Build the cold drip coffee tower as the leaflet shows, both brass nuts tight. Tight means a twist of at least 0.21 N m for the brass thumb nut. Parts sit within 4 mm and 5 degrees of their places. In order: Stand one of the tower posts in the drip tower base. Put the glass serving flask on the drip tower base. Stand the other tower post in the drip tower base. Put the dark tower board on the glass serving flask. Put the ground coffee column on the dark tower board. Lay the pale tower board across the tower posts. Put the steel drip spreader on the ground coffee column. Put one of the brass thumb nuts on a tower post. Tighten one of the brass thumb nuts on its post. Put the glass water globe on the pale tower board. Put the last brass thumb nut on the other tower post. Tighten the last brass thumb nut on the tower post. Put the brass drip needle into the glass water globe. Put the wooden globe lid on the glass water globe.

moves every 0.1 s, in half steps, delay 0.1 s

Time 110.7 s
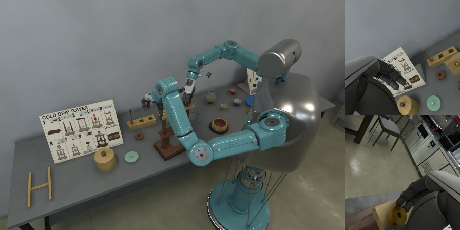C541 R528693502500600501471501404037t515521624i522573626m504573626e588646566 L483663442500600500570500429075t515498624i521409626m504409625e531666385

R499500499500386500500
R500500497500386500500
R501500499501386499500e438496380
R500502500503386500500 L500500500
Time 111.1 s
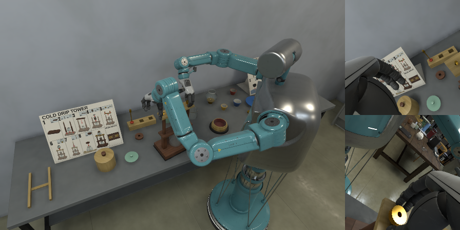C541 R528693501500600499548499413037t515521624i522573626m504573626e575650546 L483663442501600500570500429075t515498624i521409626m504409625e531666385

R500498500504402501500
R501500499503444500500
hold
hold
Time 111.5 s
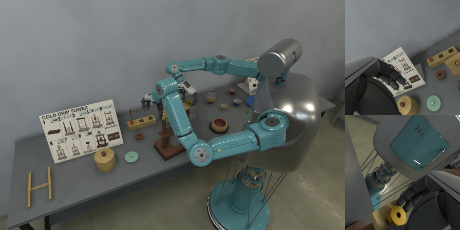C541 R528693501501600499587499450037t515521624i522573626m504573626e571649531 L483663441501600500570500429075t515498624i521409626m504409625e531666385

hold
hold
hold
hold
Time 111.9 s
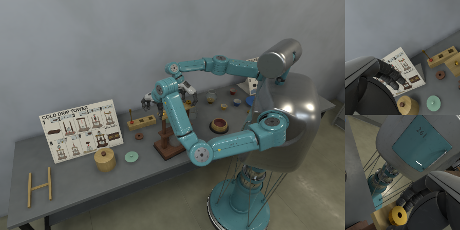C541 R528693501501600500587499451037t515521624i522573626m504573626e570649530 L483663441501600500570500429075t515498624i521409626m504409625e531666385

R499500501501500501500
hold
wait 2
Rt500505500i499493500m500495500
Rt500506500
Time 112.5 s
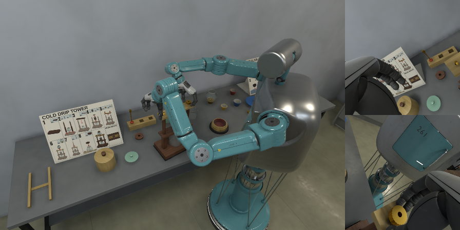C541 R528693502500600500587500451036t515521624i522572626m504573626e571648530 L483663442501600500570500429075t515498624i521409626m504409625e531666385

Ri500492499m500494500
R500500500500502500500t500505500i500492499m500494500
Rt500499500i500497500m500494500
Rm500494500
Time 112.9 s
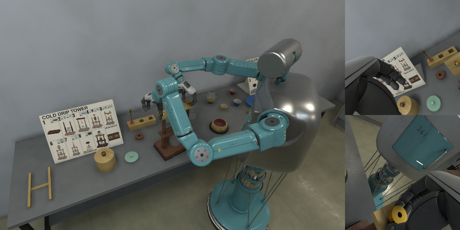C541 R528693502500600500587500450025t515525625i521566626m504565626e571648530 L483663442501600500570500429075t515498624i521409626m504409625e531666385

R500500500500502500500t500503499i500496499m500499499
R497500500500504500500t501511498i500493498m500499499
R499500501500514500500t501516496i499490497m500498498
R500500500500530500500t502516496i499490497m500496498
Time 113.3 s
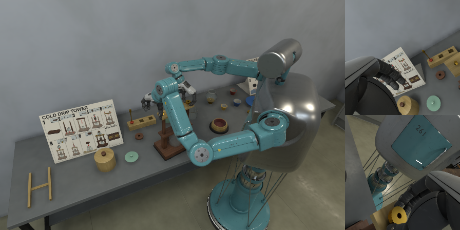C541 R528693501500600500586500448023t515525625i522564626m504563625e571649532 L483663442501600500570500429075t515498624i521409626m504409625e531666385

R500500500500564500500i499489497e524502578
R500500500500594500500
R500500503500610500500t503516496i499488496m500495498e554500621
R500500500497614500500t503518495i499487495
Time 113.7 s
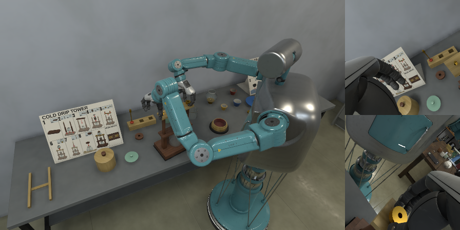C541 R528693502500600502549501413022t514526624i521564626m504563625e578649551 L483663442501600500570500429075t515498624i521409626m504409625e531666385

R500500500497614500500t503519495i499486496e567486600
R500498500499612501500i499487496
R500498500499606501500e557456559
R501498499499596501500e547436535 Le500500500
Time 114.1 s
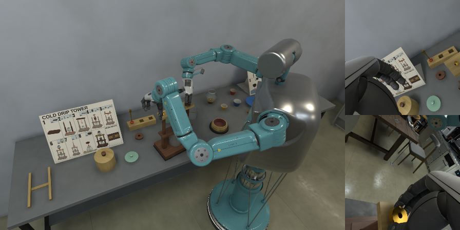C541 R528693502501600501471502404022t514527624i521564626m504563625e590644567 L483663442501600500570500429075t515498624i521409626m504409625e531666385

R500498500499588501500
R500498500499584501500
R500500500499580501500
R501500499499582501500e497472486
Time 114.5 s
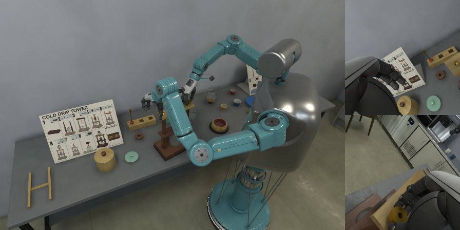C541 R528693502501600501425501434022t514527624i521564626m504563625e595633569 L483663442501600500570500429075t515498624i521409626m504409625e531666385

R501500499500588500500e482506485
R499498499500596500500
R497498500500606500500
R499498499500612500500
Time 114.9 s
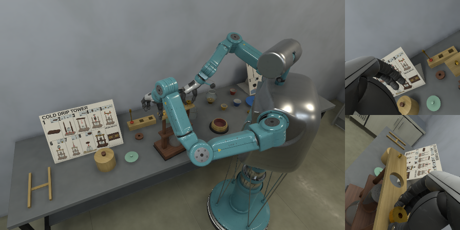C541 R528693502501600500400501499022t514527624i521564626m504563625e589629561 L483663442501600500570500429075t515498624i521409626m504409625e531666385

R500498500500614500500
R500498500501614501500e450492411
R500500500503614500500e454492401
R500498500501614499500e460500404
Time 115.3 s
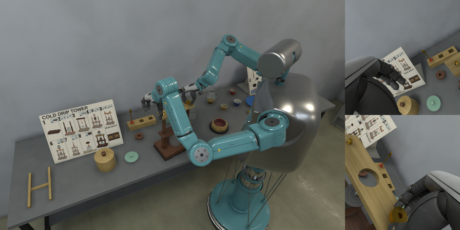C541 R528693502500600499430501572022t514527624i521564626m504563625e579628544 L483663442501600500570500429075t515498624i521409626m504409625e531666385

R501498499501614499500
R500498497500614500500e466550432
R501498499501614499500t505519495
R503500500500614497500e483522429 Le500498500
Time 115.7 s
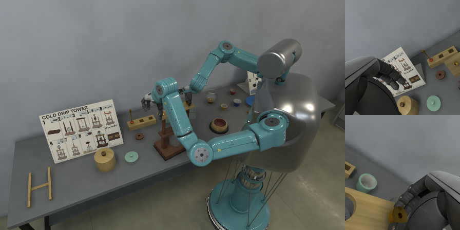C541 R528693502499600499505501600022t514527624i521564626m504563625e572635529 L483663442501600500570500429075t515498624i521409626m504409625e531666385

R501500499501614499500e492494422 Le501500499
R500498497501600501500e497492432 Le500498500
R499498499500558500500
hold
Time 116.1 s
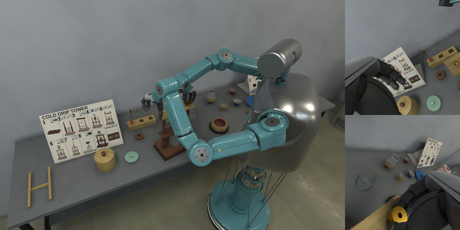C541 R528693501500600500571500570022t515527624i521564626m504563625e571635516 L483663441501600500570500429075t515498624i521409626m504409625e531666385

R501498501500502500500
hold
hold
hold
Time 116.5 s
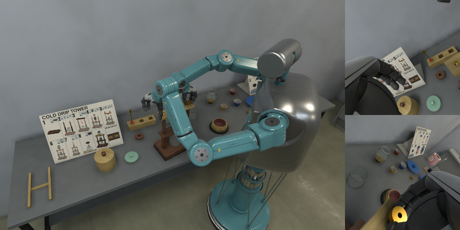C541 R528693501500600500573500568022t515527625i521564626m504563625e571635516 L483663442501600500570500429075t515498624i521409626m504409625e531666385

hold
hold
R500496500
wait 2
Rt502517496i499487496
Rt501508498i500494498m500498499
R500498500500498500500t500499500i500501500m500501500
R500498500500496500500i500501500
R501496499500488500500t500499500i500501500m500502500
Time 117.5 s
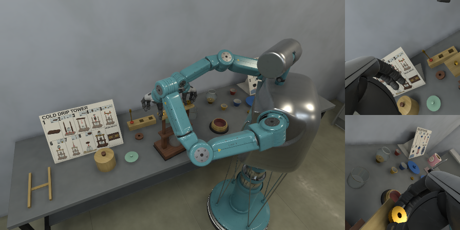C541 R528693502500600500573500569025t515525625i521566626m504564625e571635516 L483663442501600500570500429075t515498624i521409626m504409625e531666385

R503496500500474500500t500498500i500502500m500502500e503492517
R503498500500442500500t500496500i500503500m500504500e502498538
R501500501500412500500t500494499i500507499m500507500e503506559
R500500500500396500500t500497500i500505499e507506569
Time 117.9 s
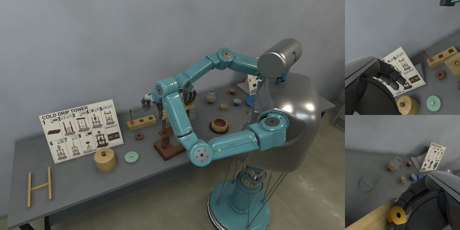C541 R528693502500600500541500591033t515521625i521570626m504569625e572634524 L483663442500600500570500429075t515498624i521409626m504409625e531666385

R499500499499392501500e517478565
R499498499499394501500t500501500e529446556
R501500499500394500500i500499500
R501500501501394499500
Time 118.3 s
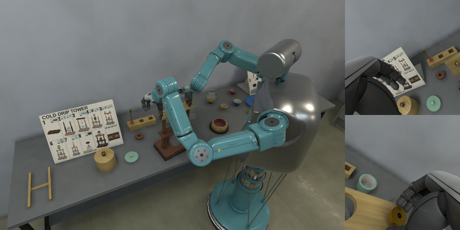C541 R528693501499600500474500597037t515520624i521573625m504572625e575630533 L483663442501600500570500429075t515498624i521409626m504409625e531666385

R501500501501394499500
R501500501500394500500
R500500500500394500500
R500500500499394499500e551510585
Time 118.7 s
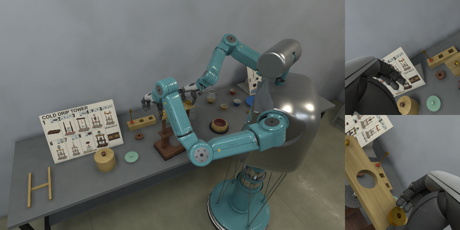C541 R528693501500600500414499551037t515521624i521572625m504572625e582627549 L483663442501600500570500429075t515498624i521409626m504409625e531666385

R500500500499394499500
R500500500500398500500
R500502503500402500500
R499502501499408499500
